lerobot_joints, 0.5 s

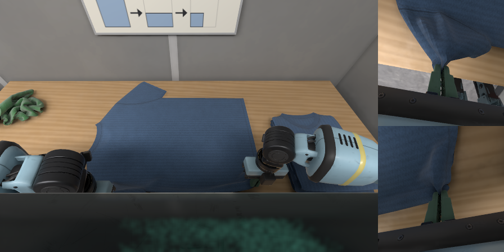R joints 61 51 -83 120 63 -84 69, 307 -217 854, -8 1 -100, -1 -100 -1, 4. L joints 69 64 -95 142 60 -81 80, 224 242 900, -4 -1 -100, -1 -100 1, 4. Torso joints 513. Base. Head 0 52. Camera 93 0 1431, 62 0 -79, 0 -100 0
{"right_j1.pos": 60.8, "right_j2.pos": 51.3, "right_j3.pos": -82.7, "right_j4.pos": 120.1, "right_j5.pos": 63.1, "right_j6.pos": -83.6, "right_j7.pos": 69.1, "right_grip.pos": 3, "left_j1.pos": 69.4, "left_j2.pos": 63.9, "left_j3.pos": -94.7, "left_j4.pos": 141.7, "left_j5.pos": 59.6, "left_j6.pos": -81.4, "left_j7.pos": 79.9, "left_grip.pos": 4, "t1.pos": 513.2, "forward.pos": 0.0, "left.pos": 0.0, "turn_left.pos": 0.0, "pan.pos": -0.1, "tilt.pos": 52.0}

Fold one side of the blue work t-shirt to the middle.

{"right_j1.pos": 64.3, "right_j2.pos": 48.9, "right_j3.pos": -80.5, "right_j4.pos": 114.7, "right_j5.pos": 71.1, "right_j6.pos": -87.9, "right_j7.pos": 65.1, "right_grip.pos": 3, "left_j1.pos": 78.3, "left_j2.pos": 61.2, "left_j3.pos": -90.0, "left_j4.pos": 135.3, "left_j5.pos": 74.0, "left_j6.pos": -85.5, "left_j7.pos": 74.2, "left_grip.pos": 2, "t1.pos": 513.4, "forward.pos": 0.1, "left.pos": 0.1, "turn_left.pos": 0.0, "pan.pos": -0.1, "tilt.pos": 52.0}
